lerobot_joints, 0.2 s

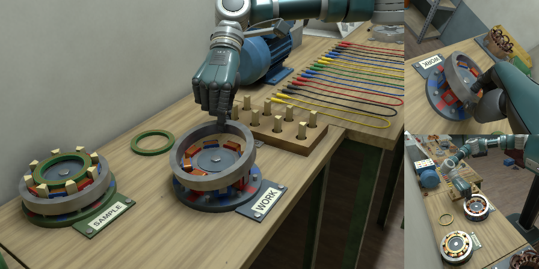R joints 77 42 -81 82 127 -74 -77, 522 -63 86, -7 19 -98, -32 93 20, 0, tips 16 40 123, 15 61 126, 7 45 63, -10 43 56, -22 42 51. Torso joints 605. Base. Camera 180 419 418, 54 -66 -51, -79 -60 -6
{"j1.pos": 76.7, "j2.pos": 42.1, "j3.pos": -80.7, "j4.pos": 82.2, "j5.pos": 127.0, "j6.pos": -74.2, "j7.pos": -77.1, "grip.pos": 0, "thumb_x.pos": 16.2, "thumb_y.pos": 39.9, "thumb_z.pos": 123.0, "index_x.pos": 15.4, "index_y.pos": 61.0, "index_z.pos": 126.1, "middle_x.pos": 6.7, "middle_y.pos": 45.1, "middle_z.pos": 62.9, "ring_x.pos": -10.2, "ring_y.pos": 42.6, "ring_z.pos": 55.8, "little_x.pos": -21.7, "little_y.pos": 41.5, "little_z.pos": 51.0, "t1.pos": 605.4, "forward.pos": 0.0, "left.pos": 0.0, "turn_left.pos": 0.0}

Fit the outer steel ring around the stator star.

{"j1.pos": 75.2, "j2.pos": 42.4, "j3.pos": -80.5, "j4.pos": 80.4, "j5.pos": 129.8, "j6.pos": -74.4, "j7.pos": -80.2, "grip.pos": 0, "thumb_x.pos": 16.9, "thumb_y.pos": 57.0, "thumb_z.pos": 116.1, "index_x.pos": 22.4, "index_y.pos": 26.2, "index_z.pos": 108.1, "middle_x.pos": 6.6, "middle_y.pos": 44.9, "middle_z.pos": 63.4, "ring_x.pos": -10.4, "ring_y.pos": 42.5, "ring_z.pos": 55.8, "little_x.pos": -21.2, "little_y.pos": 41.3, "little_z.pos": 51.6, "t1.pos": 607.4, "forward.pos": 0.0, "left.pos": 0.0, "turn_left.pos": 0.0}
